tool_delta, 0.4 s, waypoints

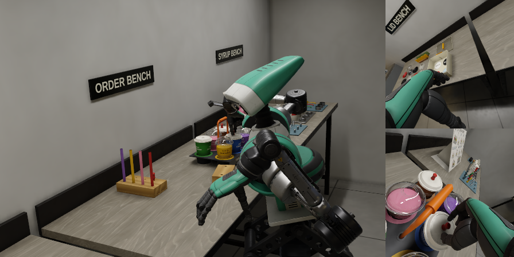R 185 599 2156, 2 100 2, 38 -3 92, 17, tips 15 24 124, 15 69 126, 7 44 73, -10 41 65, -21 39 59. L 58 492 972, 0 100 0, 99 0 -12, 96, tips 15 12 123, 21 -106 124, 4 -106 125, -13 -107 122, -28 -104 102. Base. Camera 751, -1 26 97, 100 5 0

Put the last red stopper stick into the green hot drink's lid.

R501490466500500495501t500500500i500500500m500500500r500499501l501500500 L500500500 B500500500
